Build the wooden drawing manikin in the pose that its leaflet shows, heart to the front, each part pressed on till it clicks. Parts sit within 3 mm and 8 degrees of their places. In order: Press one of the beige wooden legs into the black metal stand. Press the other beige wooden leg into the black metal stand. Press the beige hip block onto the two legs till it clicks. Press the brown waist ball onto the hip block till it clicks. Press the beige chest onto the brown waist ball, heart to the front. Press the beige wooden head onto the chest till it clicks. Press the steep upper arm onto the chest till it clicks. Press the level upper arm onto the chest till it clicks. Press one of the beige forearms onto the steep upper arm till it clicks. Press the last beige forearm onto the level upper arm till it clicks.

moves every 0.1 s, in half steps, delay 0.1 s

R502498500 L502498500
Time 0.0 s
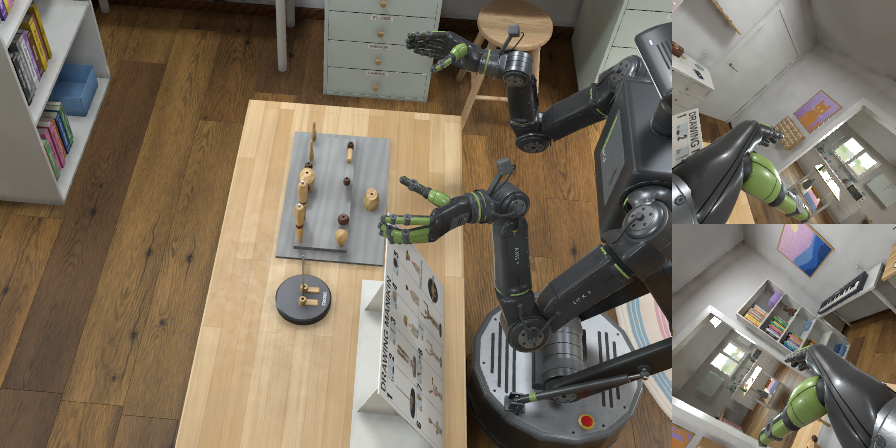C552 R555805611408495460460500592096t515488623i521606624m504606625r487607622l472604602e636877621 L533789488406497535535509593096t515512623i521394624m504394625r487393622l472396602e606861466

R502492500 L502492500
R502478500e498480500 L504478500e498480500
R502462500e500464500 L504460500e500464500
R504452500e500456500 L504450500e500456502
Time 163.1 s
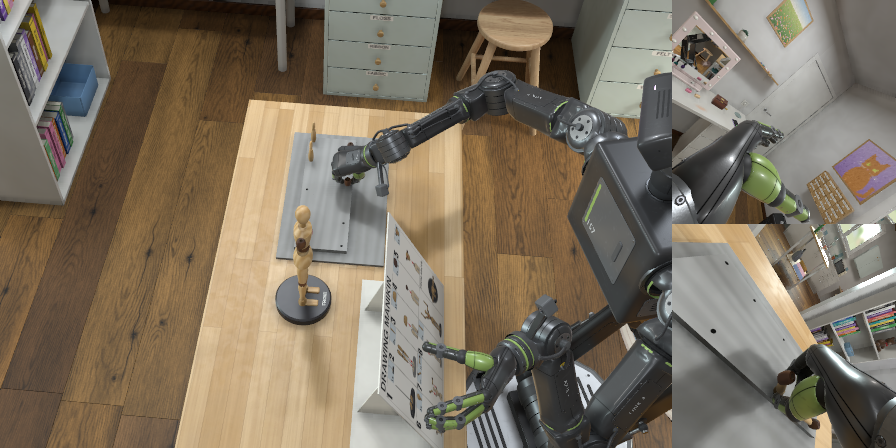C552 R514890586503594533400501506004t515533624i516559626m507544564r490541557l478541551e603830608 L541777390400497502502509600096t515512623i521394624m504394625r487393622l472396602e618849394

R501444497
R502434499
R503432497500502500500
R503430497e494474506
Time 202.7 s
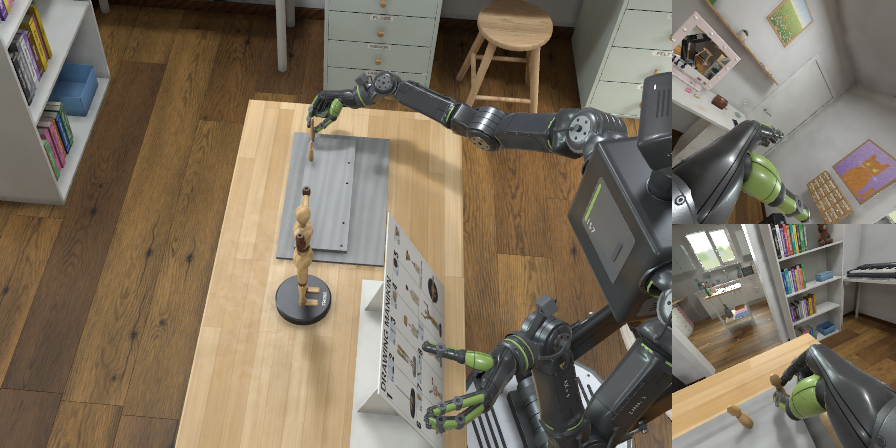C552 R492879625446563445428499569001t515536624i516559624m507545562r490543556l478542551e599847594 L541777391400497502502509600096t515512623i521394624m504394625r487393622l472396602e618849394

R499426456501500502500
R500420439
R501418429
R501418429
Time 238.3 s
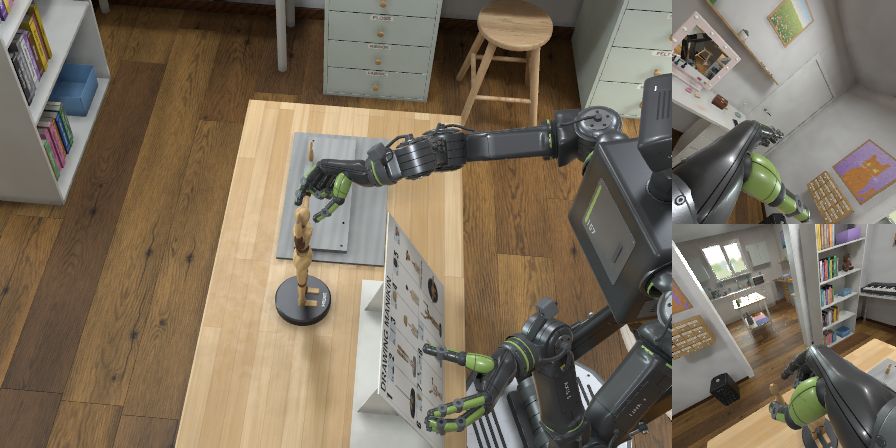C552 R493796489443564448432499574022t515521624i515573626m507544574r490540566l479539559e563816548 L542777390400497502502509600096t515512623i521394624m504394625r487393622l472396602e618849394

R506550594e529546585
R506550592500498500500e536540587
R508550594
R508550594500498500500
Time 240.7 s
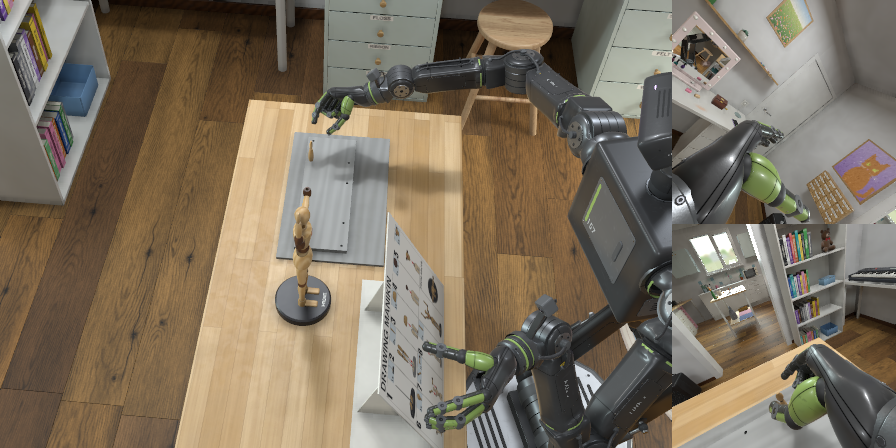C552 R498866611446563444428500569022t515521624i515573626m507544574r490540566l479539559e617823617 L541777391400497502502510600096t515512623i521394624m504394625r487393622l472396602e618849394

R494554500
R496532493
hold
hold
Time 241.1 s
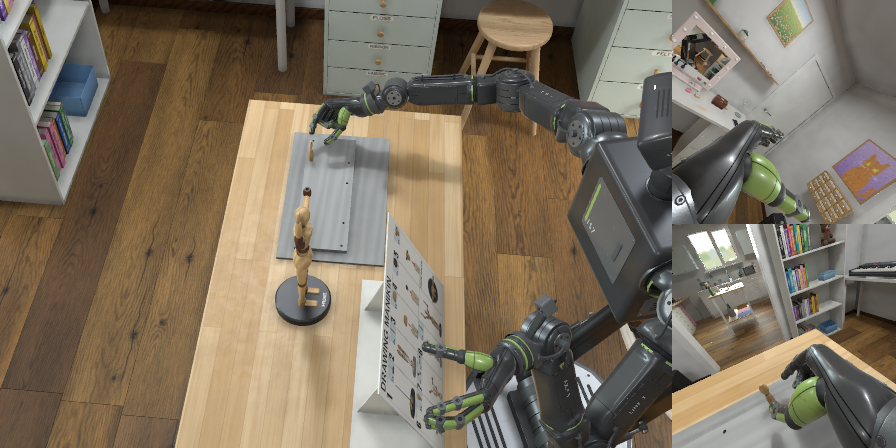C552 R496878614446563444428500569022t515521624i515573626m507544574r490540566l479539559e614833612 L541777390400497502502509600096t515512623i521394624m504394625r487393622l472396602e618849394

hold
hold
hold
hold
R503496495
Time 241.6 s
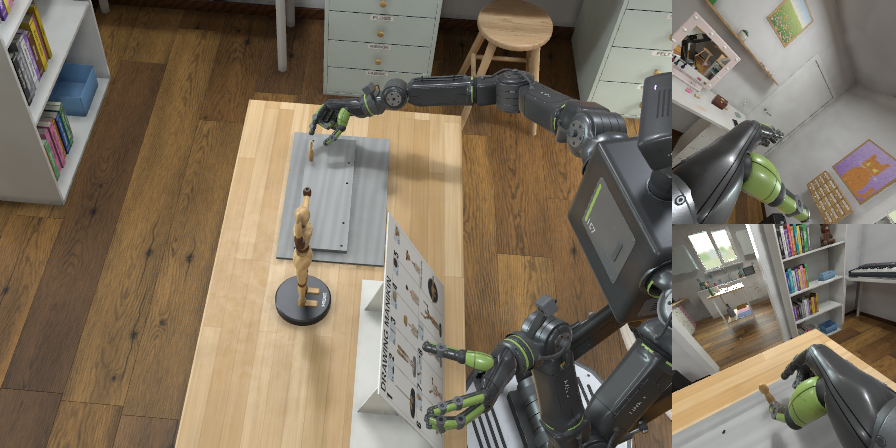C552 R496878614446563444428500569022t515521624i515573626m507544574r490540566l479539559e614833612 L541777391400497502502510600096t515512623i521394624m504394625r487393622l472396602e618849394

hold
hold
R491510486t500502500i500496499
R480522475503502501500t500504500i500493499
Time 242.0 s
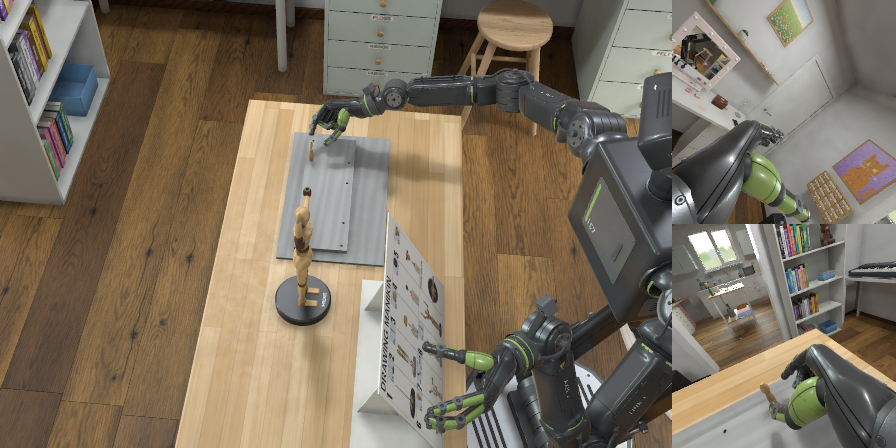C552 R496878613446563444428500569022t515521624i515572626m507544574r490540566l479539559e614833612 L542777391400497502502509600096t515512623i521394624m504394625r487393622l472396602e618849394

R477526472t500504500i500494500
R480520477t500504500
R490512487t500503500i500497500
Rt500503500
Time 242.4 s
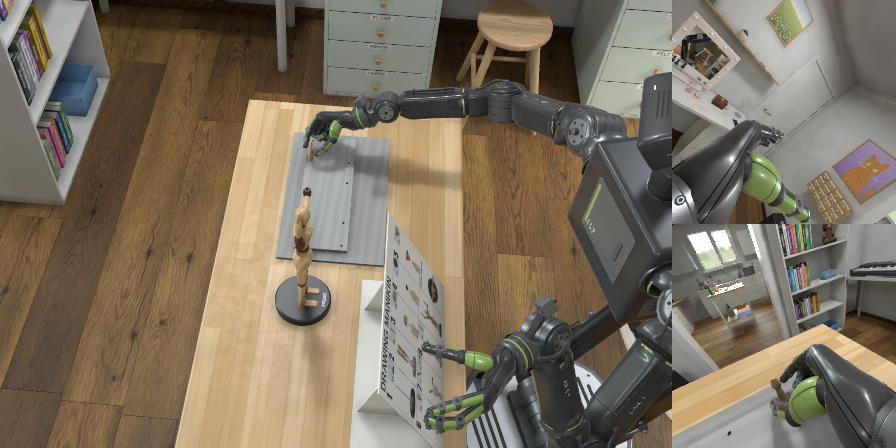C552 R491884608446563445428499570014t515526624i515566625m507544574r490540566l479539559e609838607 L541777390400497502502509600096t515512623i521394624m504394625r487393622l472396602e618849394

Rt500503499i501495499
Rt502515496i503483495m500500498r500500498l500500498
Rt500501500i500498500m499500500r500500499l500499500
Rt499499502i499501502m500500501r500500501l500500501
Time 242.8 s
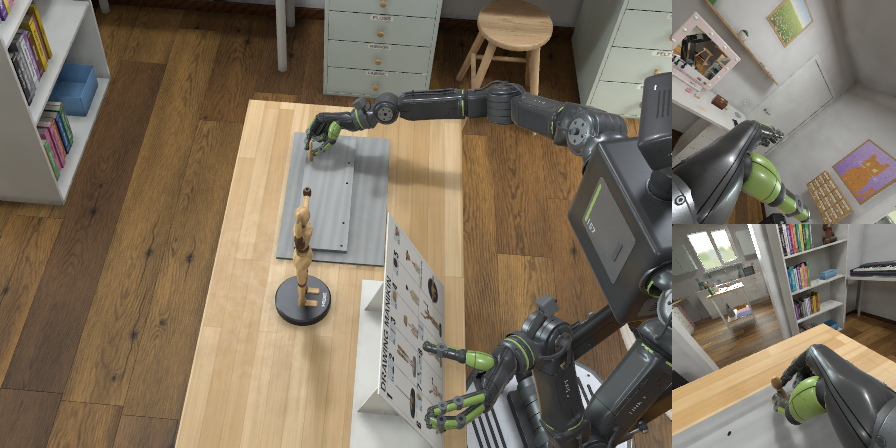C552 R491884608446563445428499570001t516534623i517556623m507544573r490540565l479539559e609838606 L542777391400497502502510600096t515512623i521394624m504394625r487393622l472396602e618849394

Rt499497501i499504501m500500501r500500501l500500501
Rt500506499i501495499m500500498r500500498l500501498
Rt501509498i502491498m500500497r500500497l501500497
Rt500504501i500498501m500500501r500500501l501500501
Rt500500501i499501500m500500502r500500502l500500502
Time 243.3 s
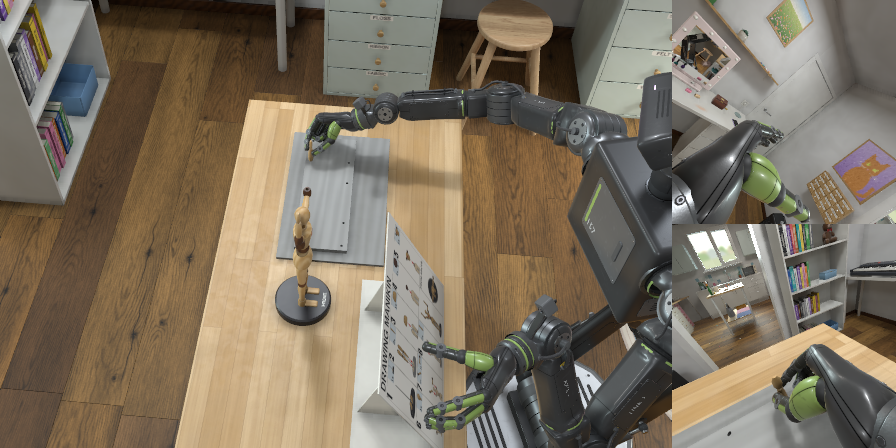C552 R491884608446563445428499570001t515534624i516557625m506544572r490540564l479539558e609838606 L541777391400497502502509600096t515512623i521394624m504394625r487393622l472396602e618849394

Rt500504498i500497498m500500499r500501500l500501500
Rt501506497i501494497m500500497r500500497l500500497
Rt500508498i501493498m500500497r500500497l501500497
Rm500500497r500500497l501501498
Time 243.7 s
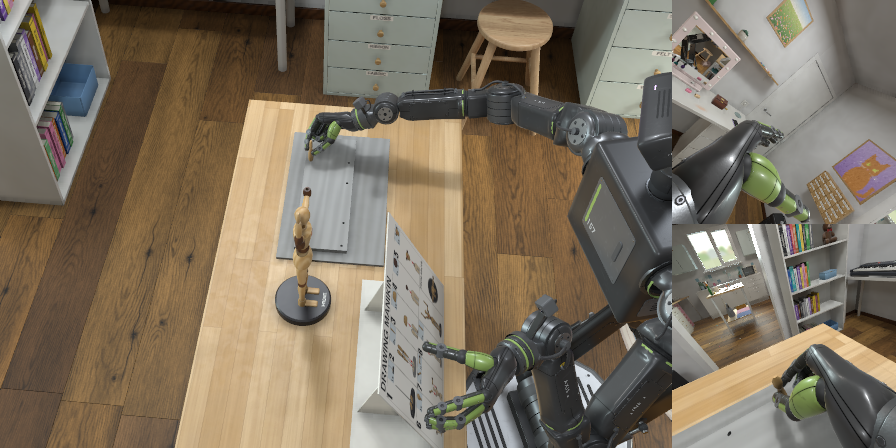C552 R491884608446563445428499570000t515535624i516557624m506544572r490541564l479540558e609838606 L541777391400497502502509600096t515512623i521394624m504394625r487393622l472396602e618849394

Rm500500497r500500497l501501498
Rm500500497l500500498
Rt501507498i501493498m500500497r500500497l500500498
hold
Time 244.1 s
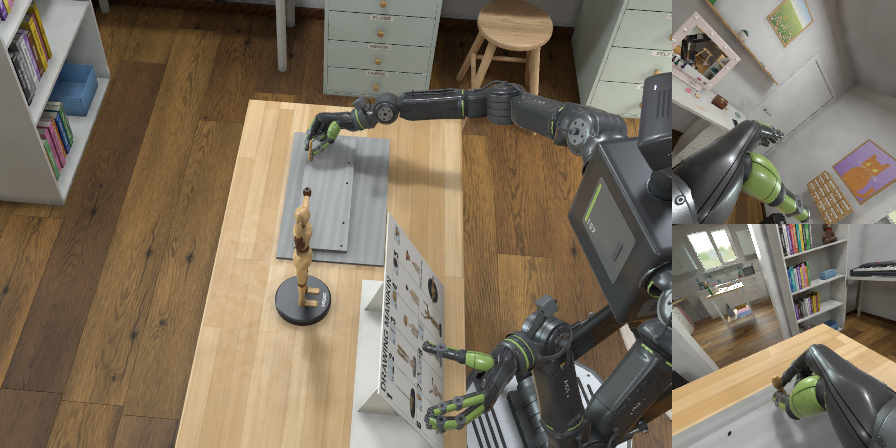C552 R491884608446563445428499570000t515535624i516557625m506544568r490540561l479540555e609838606 L541777390400497502502509600096t515512623i521394624m504394625r487393622l472396602e618849394

Rm500500497r500501497l500501498
R503490497
R503480497m500500497l500501498
R502468499m500501498r500501499
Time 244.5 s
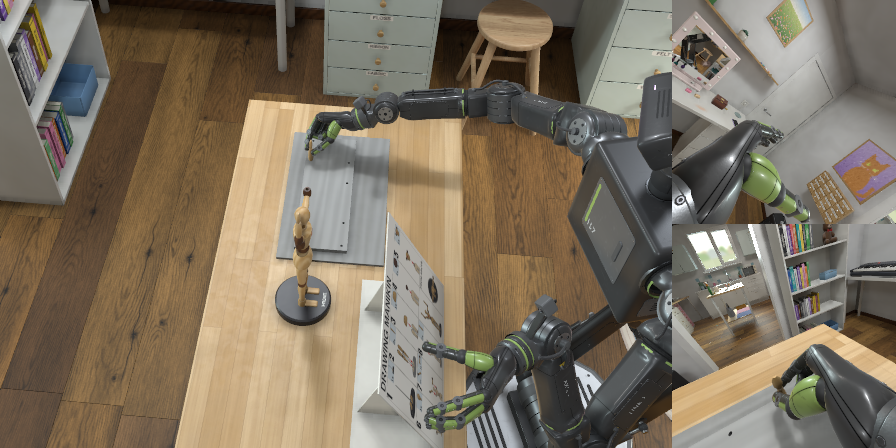C552 R491883608446563445428499570000t515535624i516556625m507544565r490541557l478541552e609838607 L541777391400497502502509600096t515512623i521394624m504394625r487393622l472396602e618849394

R503460495
R503446484
R503438468m500500499r499501499
R502436451
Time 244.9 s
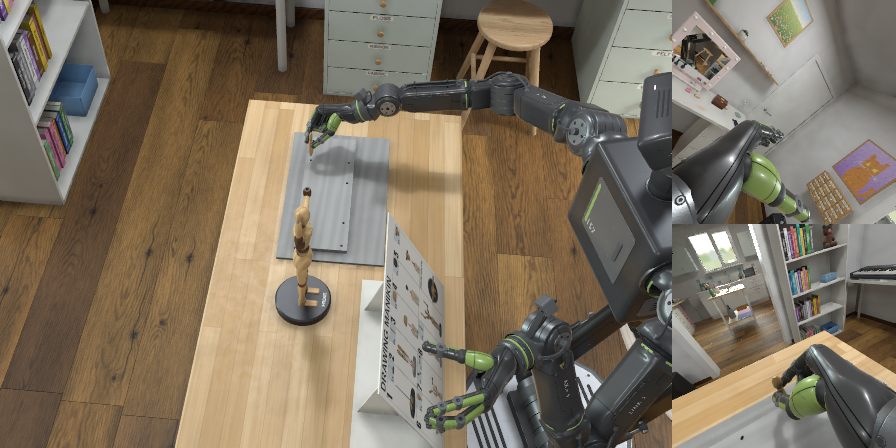C552 R491874606445563445428499570001t515535624i516556625m507545563r490542557l478542551e610834610 L541777391400497502502509600096t515512623i521394624m504394625r487393622l472396602e618849394

R503440436
R502440432e499492503
R502442432
R502442432
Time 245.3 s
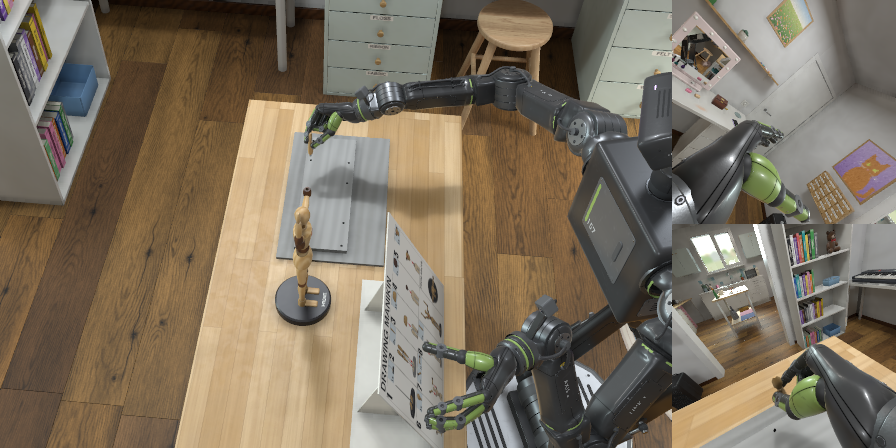C552 R491861593446564445428499570000t515535624i516556625m507545563r490542556l478542551e611831612 L541777390400497502501509600096t515512623i521394624m504394625r487393622l472396602e618849394

R502442432
R502442432
R502442432502500499500
R502442432
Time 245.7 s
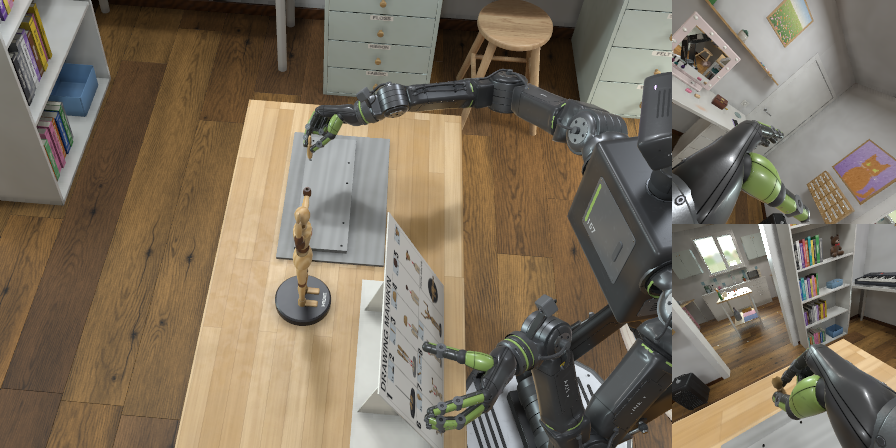C552 R491849578446564445428499570000t515535624i516556625m507545563r490542556l478542551e608832610 L541777391400497502502509600096t515512623i521394624m504394625r487393622l472396602e618849394

R502442432
R502442432
R503442434
R502442432
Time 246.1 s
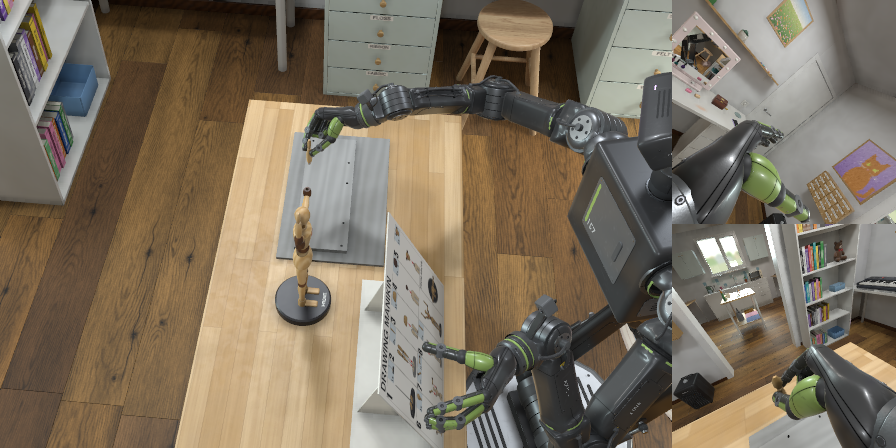C552 R491837563446564446428498570000t515535624i516556625m507545563r490542556l478542551e601833605 L541777390400497502501509600096t515512623i521394624m504394625r487393622l472396602e618849394

R502442432
R503442434e451490463
R503442434502500499500e450486461
R503442434e448486455
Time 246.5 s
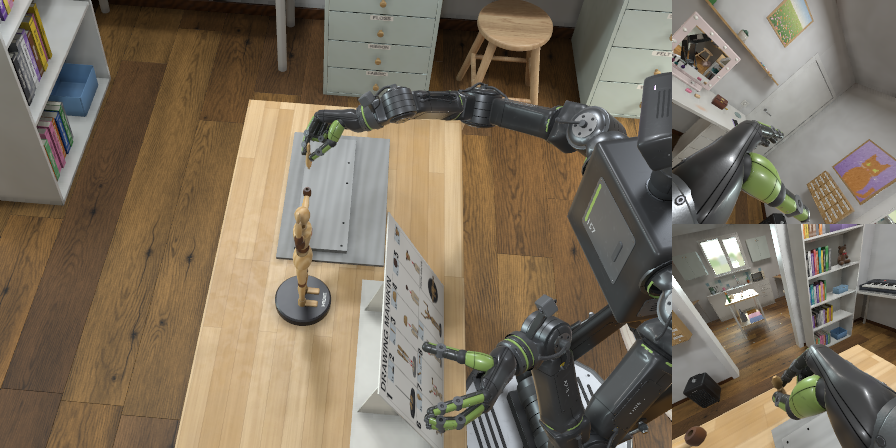C552 R491825549446565446428498570000t515535624i516556625m507545563r490542556l478542551e591833597 L541777390400497502501509600096t515512623i521394624m504394625r487393622l472396602e618849394

R502442432e449484451
R502442432e450482448
R501444437e452478448
R502452445e460478454
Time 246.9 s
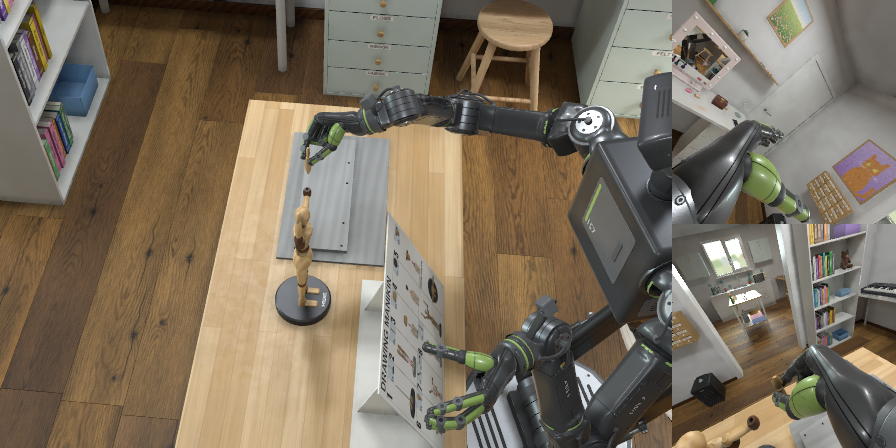C552 R491813535446565447428498570000t515535624i516556625m507545563r490542556l478542551e581829587 L541777390400497502501509600096t515512623i521394624m504394625r487393622l472396602e618849394

R503460457e470480463
R503478476501500502500
R502492493
hold
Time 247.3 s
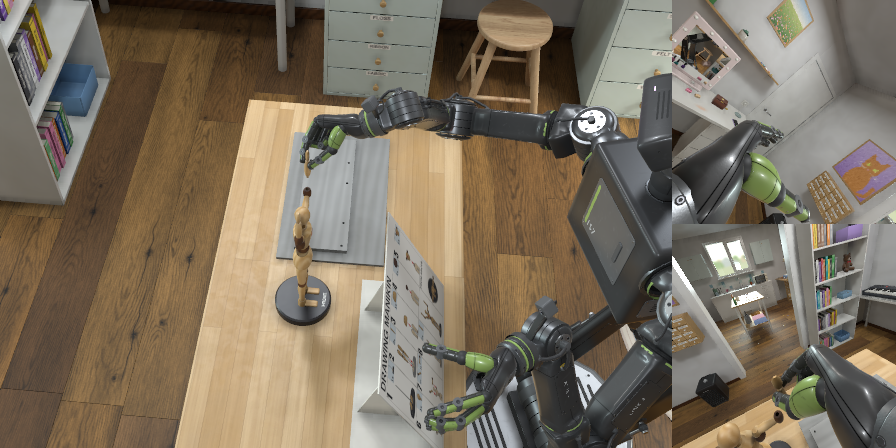C552 R491806527445565447429497570000t515535624i516556625m507545563r490542556l478542551e574825580 L541777390400497502502509600096t515512623i521394624m504394625r487393622l472396602e618849394

hold
hold
hold
R503500501t499507498
hold
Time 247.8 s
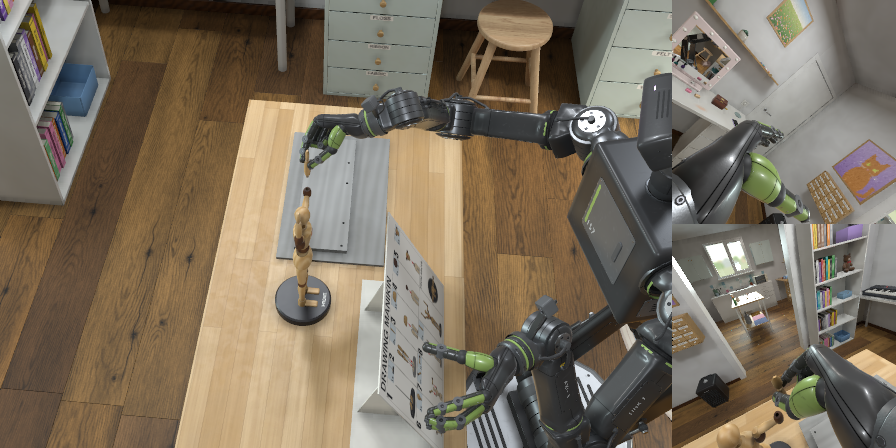C552 R491806527445565447429497570000t515535624i516556625m507545563r490542556l478542551e574825580 L541777390400497502502509600096t515512623i521394624m504394625r487393622l472396602e618849394

hold
hold
R503500489497502499500
R503502476496502499500t502507498
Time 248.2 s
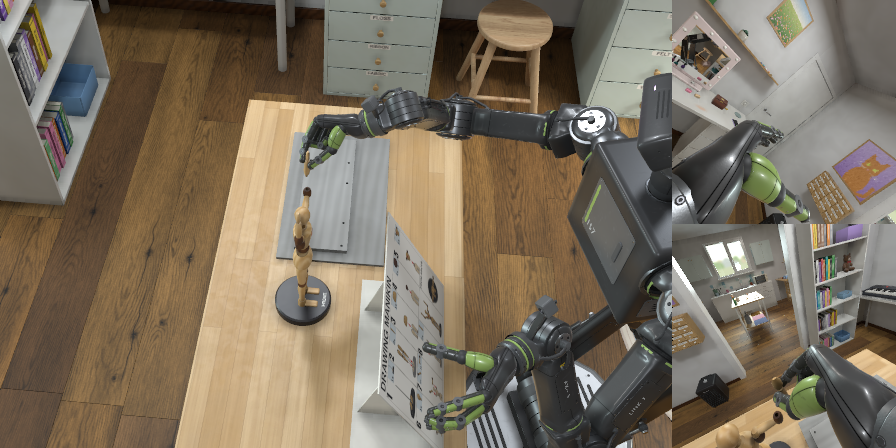C552 R491807527445565447429497570000t514535624i516556625m507545563r490542556l478542551e574826580 L541777390400497502502509600096t515512623i521394624m504394625r487393622l472396602e618849394

R504502472496502499500
R502502474496500499500
R502504487
R503508495
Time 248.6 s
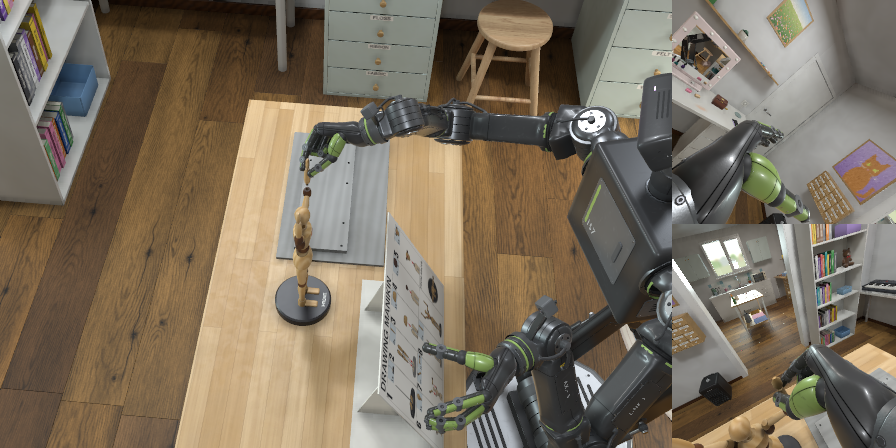C552 R491808522445564445429500571000t515535624i516556625m507545563r490542556l478542551e573826576 L541777390400497502502509600096t515512623i521394624m504394625r487393622l472396602e618849394

R504508501
R503508501
R503510501
R502510499
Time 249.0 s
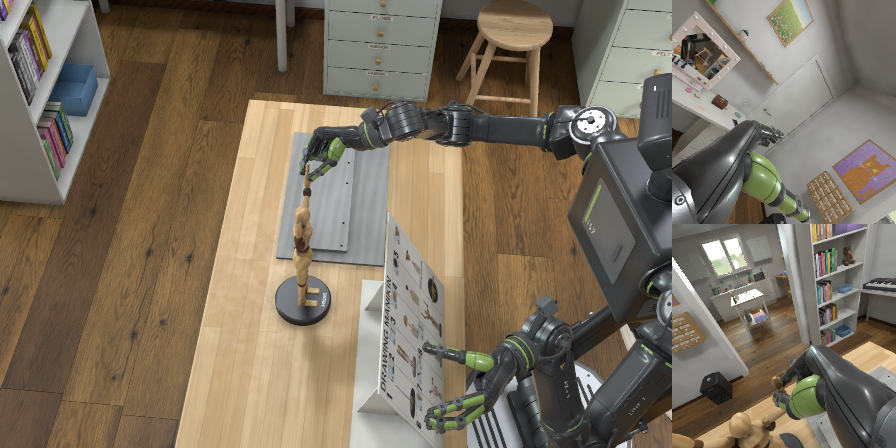C552 R491810522445563445429500571000t515535624i516556625m507545563r490542556l478542551e574828576 L542777390400497502502509600096t515512623i521394624m504394625r487393622l472396602e618849394

R502506499
hold
hold
Rt501505498i501495498
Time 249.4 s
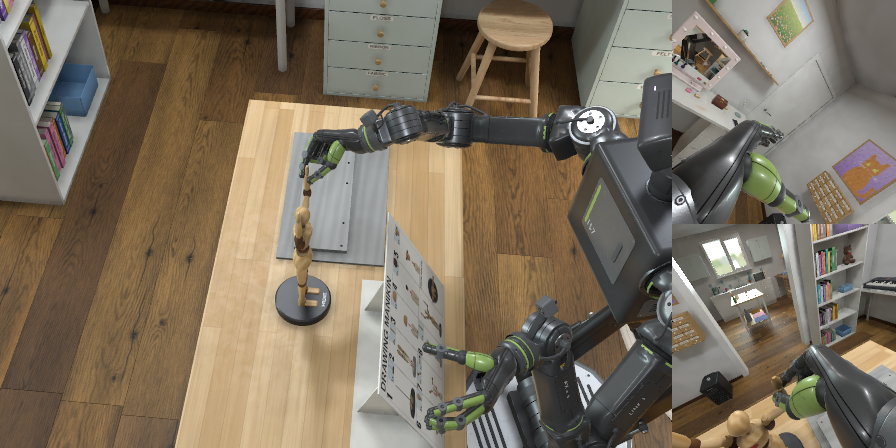C552 R491812521445563445429500571000t515535624i516556625m507545563r490542556l478542551e574829576 L542777390400497502502509600096t515512623i521394624m504394625r487393622l472396602e618849394

Rt500502499i500498499
Rt500499500i500501500
Rt500497500i499503500
Rt500495500i499505500
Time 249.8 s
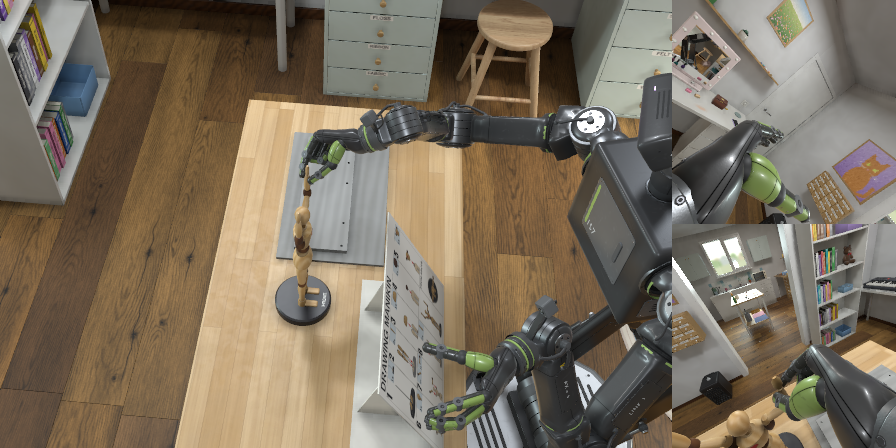C552 R491812522446563445429500571002t515534624i516557625m507545563r490542556l478542551e574829576 L541777390400497502502509600096t515512623i521394624m504394625r487393622l472396602e618849394

Rt500487500i499514500m500499505r500500503l501498502
Rt500490500i499512500m500499504r500499504l501497503
Rm500499507r500498507l500498505
Rm500500506r500500504
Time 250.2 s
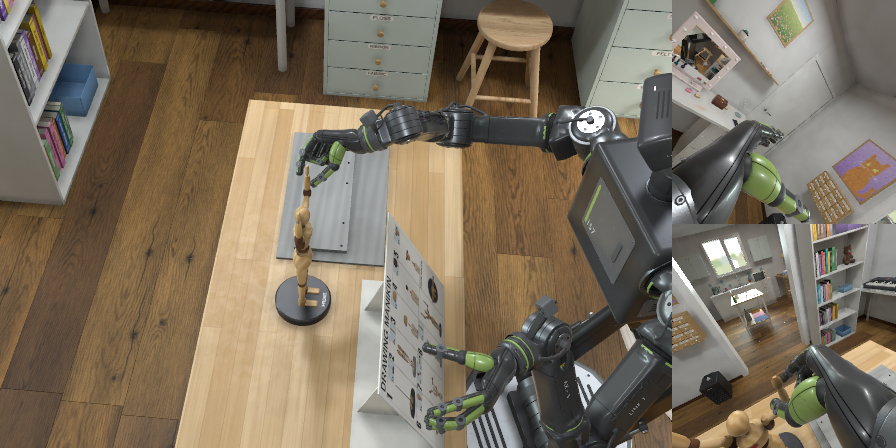C552 R491812521446563445429500571018t515524624i515569625m507544566r490542559l479540553e574829576 L541777390400497502502509600096t515512623i521394624m504394625r487393622l472396602e618849394

Rm500500506r500500503l501500503
Rm500500502r500500502l501500502
Rm499500502r500500502
Rr500500502l500500502
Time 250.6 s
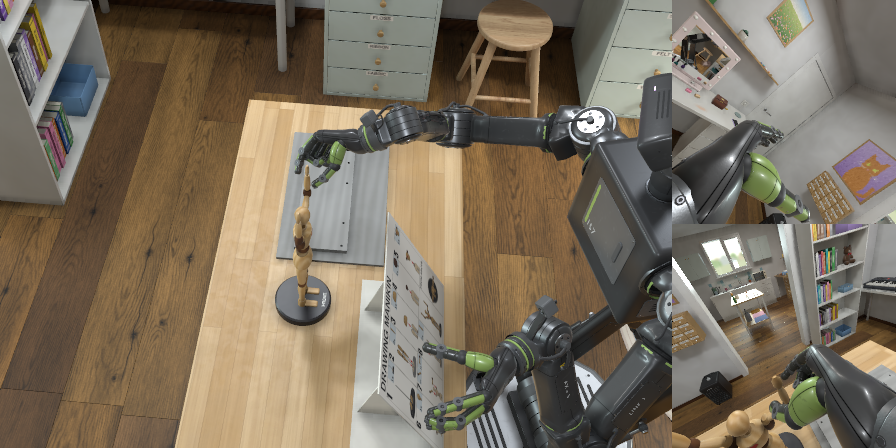C552 R491812521446563445429500571021t515522624i515572625m506543573r490541564l479539558e574829576 L541777390400497502502509600096t515512623i521394624m504394625r487393622l472396602e618849394

hold
R504494501m500500501r500499501
R504484501
R502472499
R502462499
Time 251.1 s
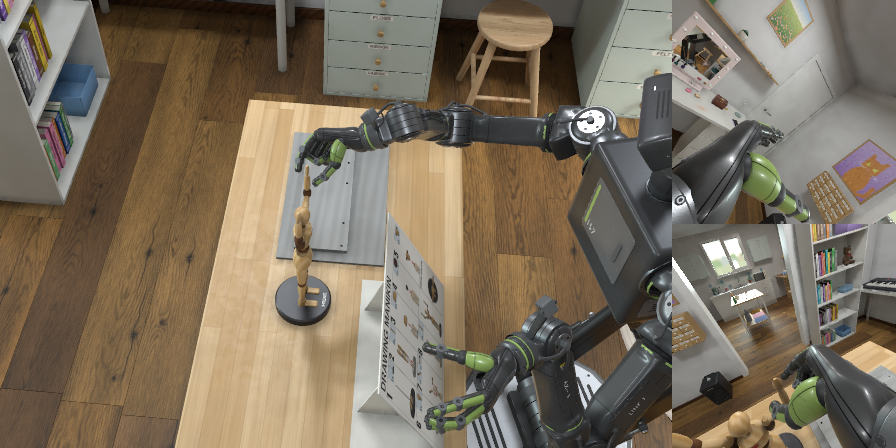C552 R491810522445563445429500571021t515522624i515572625m506543574r490540566l478539559e574828576 L541777390400497502502509600096t515512623i521394624m504394625r487393622l472396602e618849394

R502454499
R503456501
R504462499
R511478495e495486497
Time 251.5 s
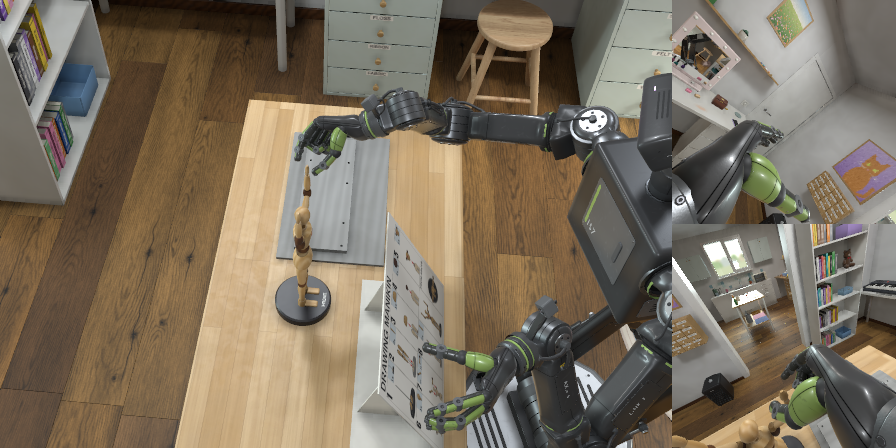C552 R491801522446563445429500571021t515522624i515572625m506543574r490540566l478539559e571824574 L541777390400497502502509600096t515512623i521394624m504394625r487393622l472396602e618849394

R517492488e497492499
R524498482
R525500480
R517500486
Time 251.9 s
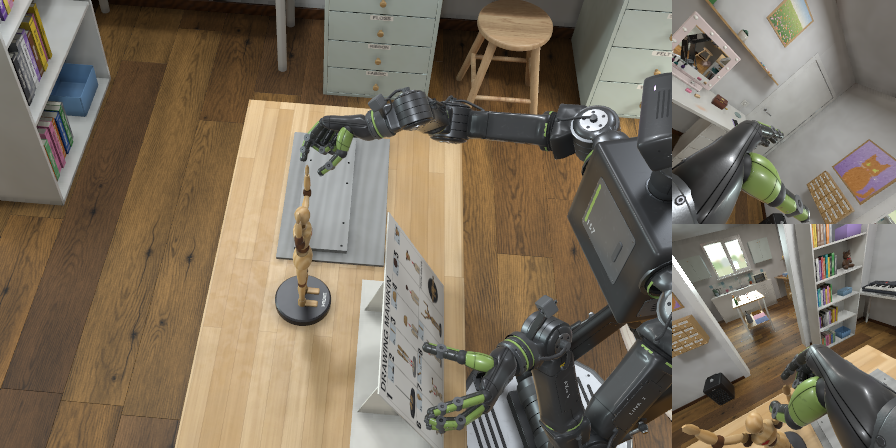C552 R495799519445563445429500571021t515522624i515572625m506543574r490540566l478539559e570822573 L541777390400497502502509600096t515512623i521394624m504394625r487393622l472396602e618849394

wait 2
R503498501
hold
R503500501
R503504501
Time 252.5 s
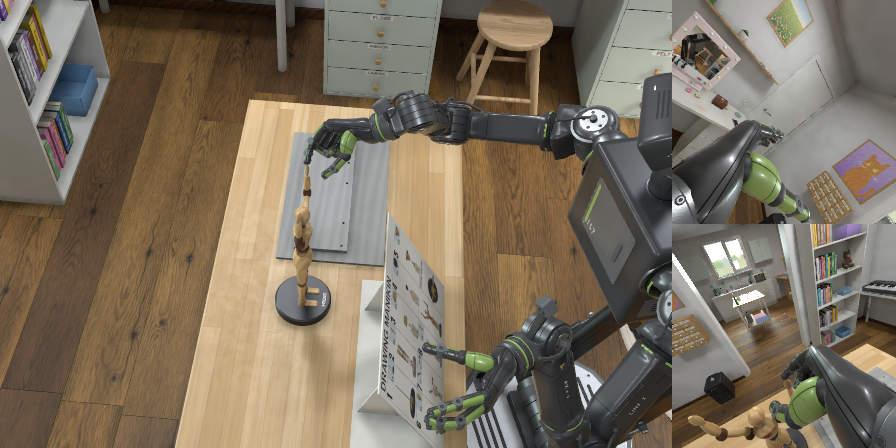C552 R496800517446563445429500571021t515522624i515572625m506543574r490540566l478539559e570822573 L541777390400497502502509600096t515512623i521394624m504394625r487393622l472396602e618849394

R502504499
R502504499
R503506501
R501506504
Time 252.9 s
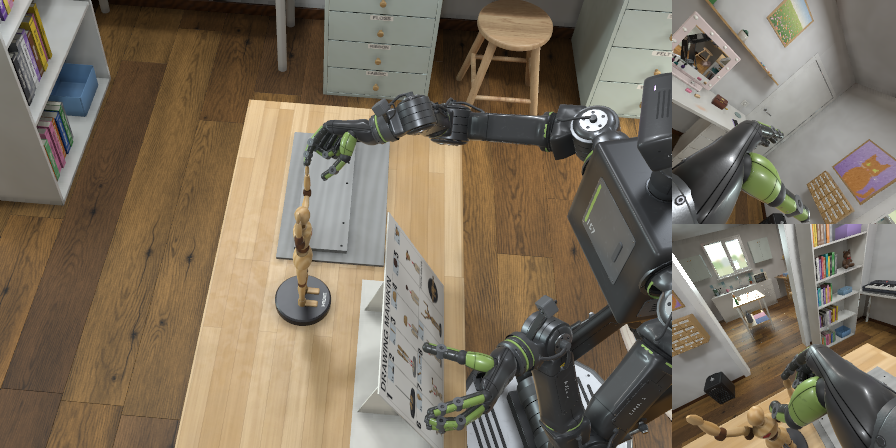C552 R496801517446563445429500571021t515522624i515572625m506543574r490540566l478539559e570823573 L542777390400497502502509600096t515512623i521394624m504394625r487393622l472396602e618849394

R501504504
R501506504i500500501
R501510502
R501510502
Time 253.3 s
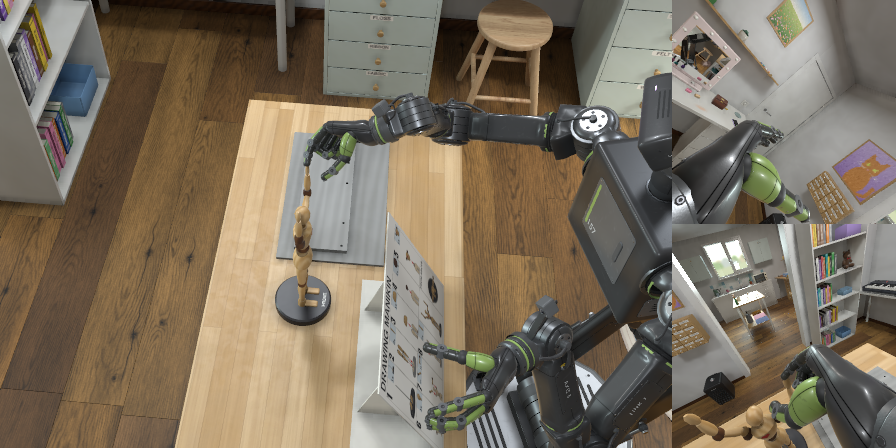C552 R496802518445563445429500571020t515522624i516571625m506543574r490540566l478539559e571824574 L542777390400497502502509600096t515512623i521394624m504394625r487393622l472396602e618849394

hold
Ri498501500
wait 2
R502510499i498502500
R502512499
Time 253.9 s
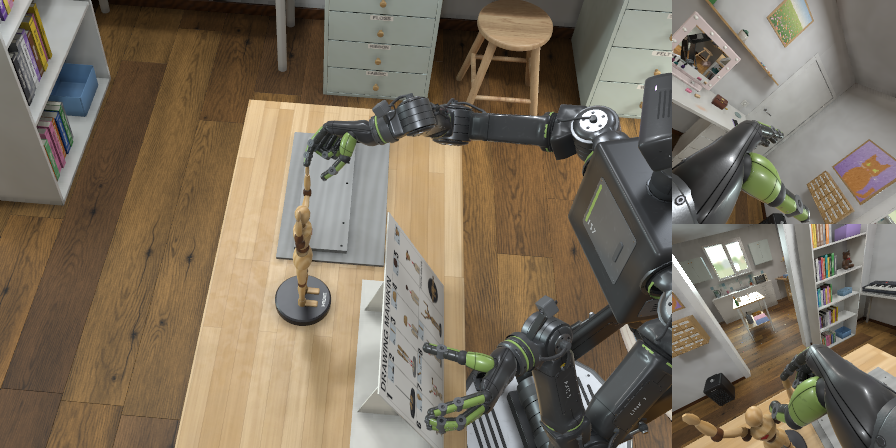C552 R496802518445563445429499571020t515522624i516570625m506543574r490540566l478539559e571824574 L542777390400497502502509600096t515512623i521394624m504394625r487393622l472396602e618849394

R501516502
R499518503i497502500
R498518501
R500520500i497503501
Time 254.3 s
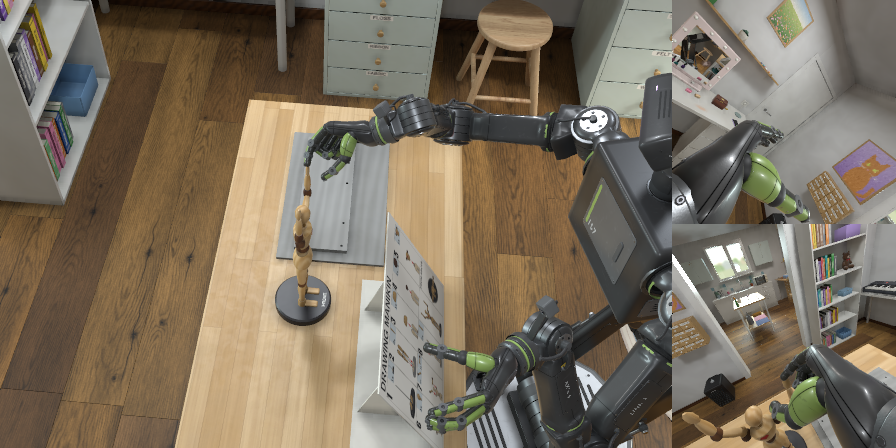C552 R496802519444562445429499571020t515522624i516570625m506543574r490540566l478539559e572825574 L542777390400497502502509600096t515512623i521394624m504394625r487393622l472396602e618849394

R500522500
R499524503i497504501
R498526501
R498528501
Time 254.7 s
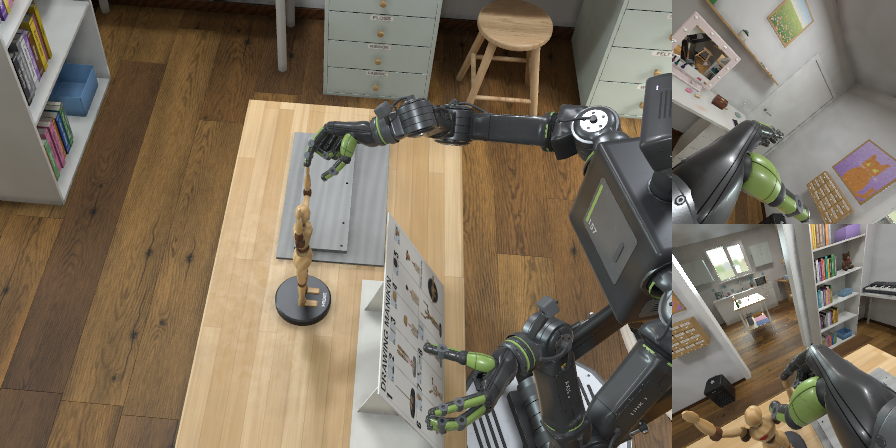C552 R496803519444562445429498571020t515522624i515570626m506543574r490540566l478539559e572826575 L542777390400497502502509600096t515512623i521394624m504394625r487393622l472396602e618849394

R498530501
R496532501
R499500503500500500500i496504500
R500498500
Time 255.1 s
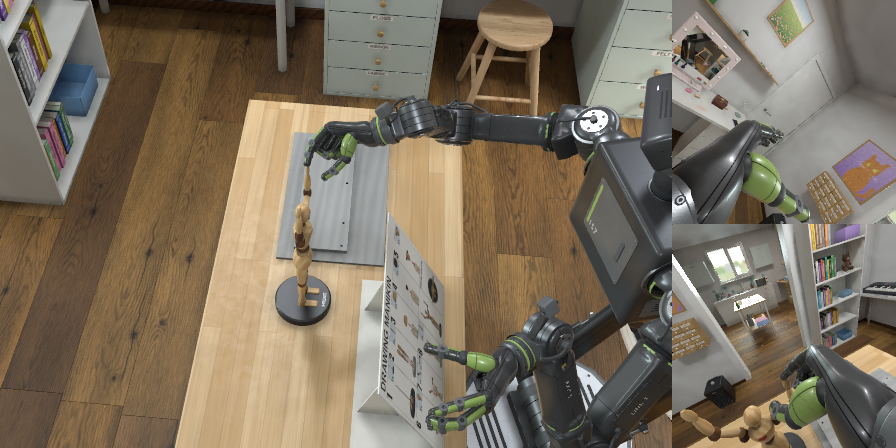C552 R496803520443561445429498571020t515522624i516571626m506543574r490540566l478539559e573826576 L542777390400497502502509600096t515512623i521394624m504394625r487393622l472396602e618849394

hold
Ri499500500
Ri501498499
Ri501497499
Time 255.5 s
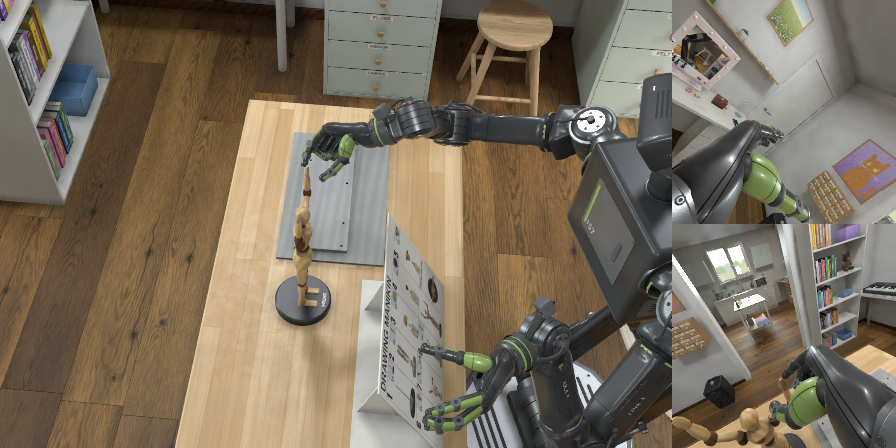C552 R495804520443562445429498571022t515522624i514574626m506543574r490540566l478539559e573826575 L541777390400498502502509600096t515512623i521394624m504394625r487393622l472396602e618849394

Ri501498500
R501492497
R500488494
R500484494
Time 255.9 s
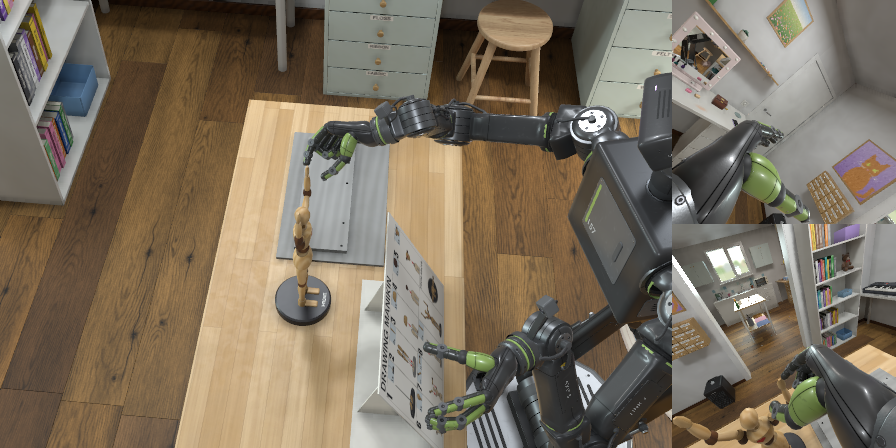C552 R496803520443562445429498571021t515522624i515572625m506543574r490540566l478539559e572826575 L542777390400497502502509600096t515512623i521394624m504394625r487393622l472396602e618849394

R501480496
hold
R504494499
hold
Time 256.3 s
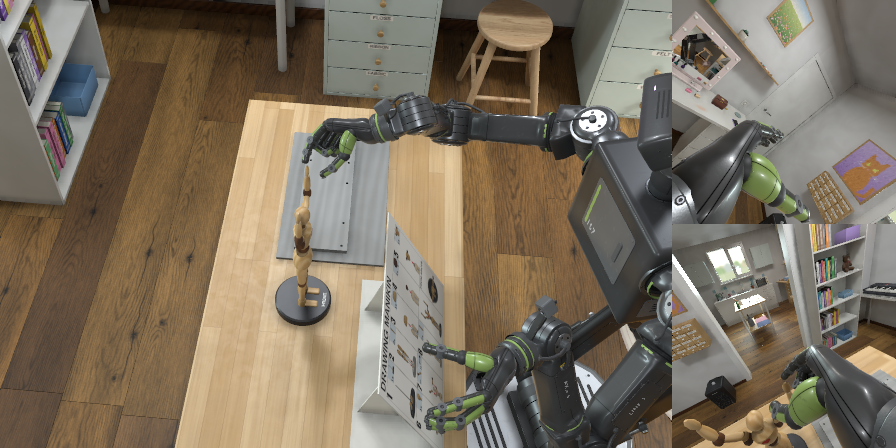C552 R495800519443562445429498571021t515522624i515572626m506543574r490540566l478539559e571824574 L541777390400497502502509600096t515512623i521394624m504394625r487393622l472396602e618849394

hold
R517482514t500495501i500505500
R529466527t500485501i500515500
R538450534t500486500
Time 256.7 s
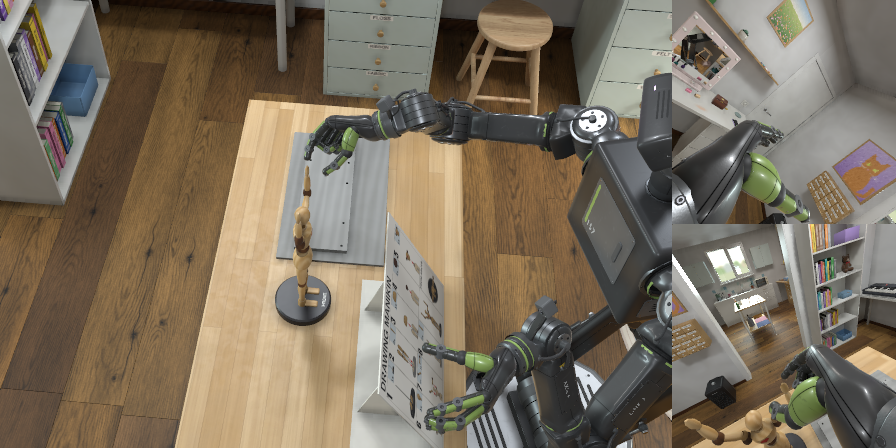C552 R497798520443561445429498571025t515519625i515575626m506543574r490540566l478539559e571824574 L541777390400497502502509600096t515512623i521394624m504394625r487393622l472396602e618849394

R538438534
R529422525e489450504
R516408512e479432488
R507402502e478428477
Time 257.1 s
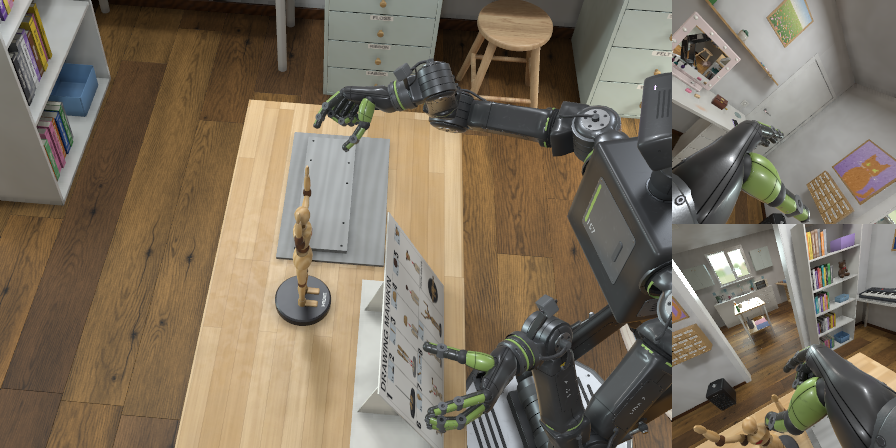C552 R503783527443561445429498571043t515507624i515587626m506543574r490540566l478539559e571817577 L542777390400497502502509600096t515512623i521394624m504394625r487393622l472396602e618849394

R504406499
R504424499
R504446501
R503470501
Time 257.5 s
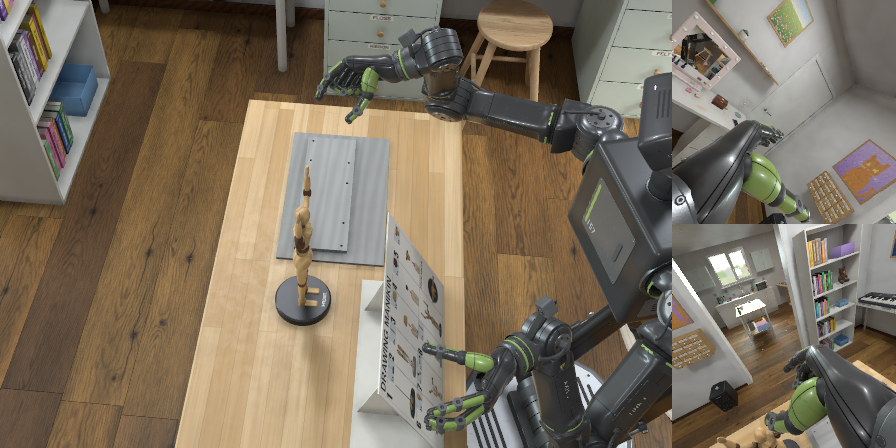C552 R504766526444562445429498571043t515507624i515587626m506543574r490540566l478539559e567802572 L541777390400497502502509600096t515512623i521394624m504394625r487393622l472396602e618849394

R503490501
R503498501
hold
hold
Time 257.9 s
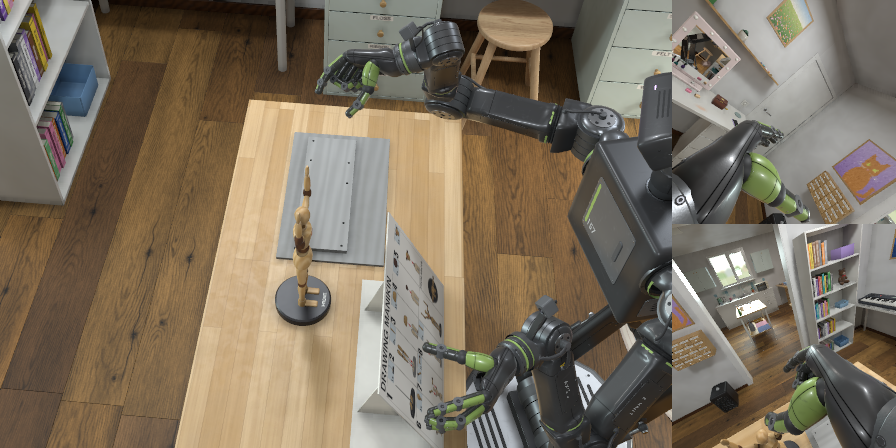C552 R504763527443562445429498571043t515507624i515587626m506543574r490540566l478539559e566799571 L541777390400497502502509600096t515512623i521394624m504394625r487393622l472396602e618849394

hold
hold
hold
hold
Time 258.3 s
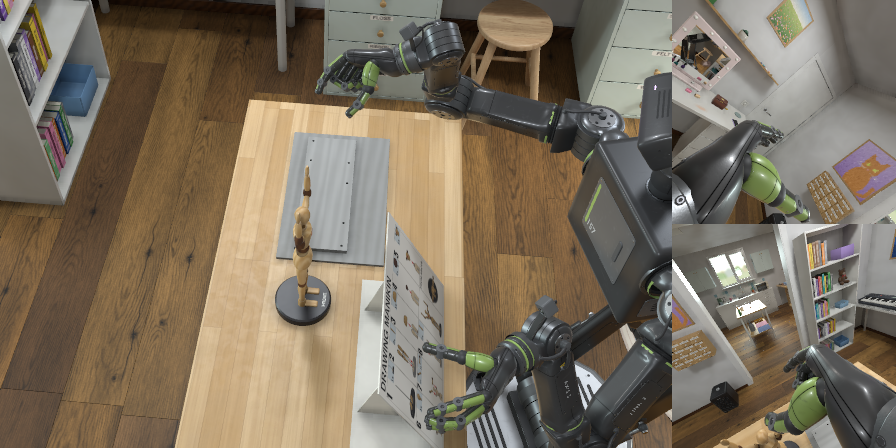C552 R504763527443562445429498571043t515507624i515587626m506543574r490540566l478539559e566799571 L542777390400497502502509600096t515512623i521394624m504394625r487393622l472396602e618849394

done
